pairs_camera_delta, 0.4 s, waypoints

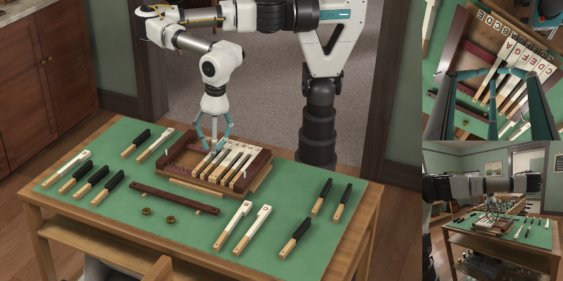R 5 26 1788, -4 82 57, 88 30 -37, 27, tips 0 -20 200, 17 10 199, -17 11 199. Base. Camera 1072, -3 -84 -54

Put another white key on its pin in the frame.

position x=+2 y=-11 z=-18 grip=+8 thumb thumb_x=+0 thumb_y=-4 thumb_z=+0 index index_x=+3 index_y=+2 index_z=+0 middle middle_x=-4 middle_y=+1 middle_z=+1 | base forward=+0 left=+0 turn_left=+0.0
